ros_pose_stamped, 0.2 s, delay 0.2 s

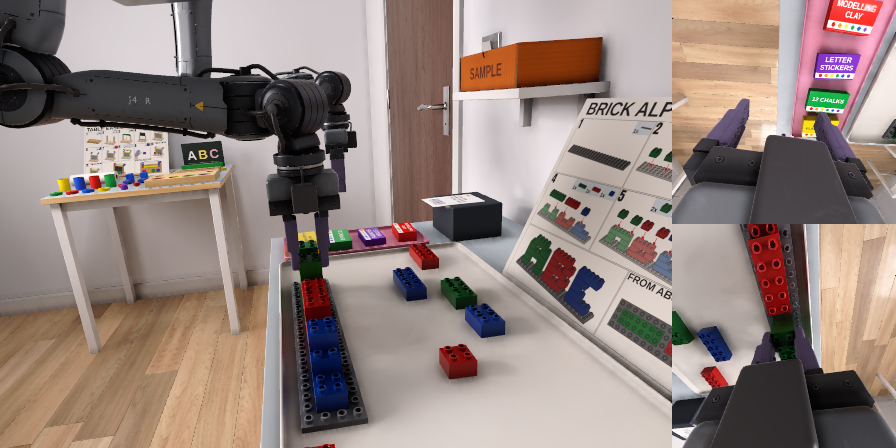R 271 -255 849, 0 0 -100, -99 -13 0, 30. L 320 139 881, 0 0 -100, 0 -100 0, 94. Base. Camera 323 -821 1062, -2 96 -28, 100 0 -7
right_pose: {position: {x: 0.2707, y: -0.2546, z: 0.8489}, orientation: {x: -0.750, y: 0.661, z: -0.001, w: 0.001}}
right_gripper: {position: 0.0303}
left_pose: {position: {x: 0.3195, y: 0.1394, z: 0.8807}, orientation: {x: 1.000, y: 0.000, z: 0.000, w: 0.000}}
left_gripper: {position: 0.0940}
base: {forward: 0.0000, left: 0.0000, turn_left: 0.000}

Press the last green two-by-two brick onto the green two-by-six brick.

right_pose: {position: {x: 0.2678, y: -0.2542, z: 0.8383}, orientation: {x: -0.750, y: 0.662, z: 0.000, w: 0.000}}
right_gripper: {position: 0.0163}
left_pose: {position: {x: 0.3195, y: 0.1401, z: 0.8808}, orientation: {x: 1.000, y: 0.000, z: 0.000, w: 0.000}}
base: {forward: 0.0000, left: 0.0002, turn_left: 0.000}
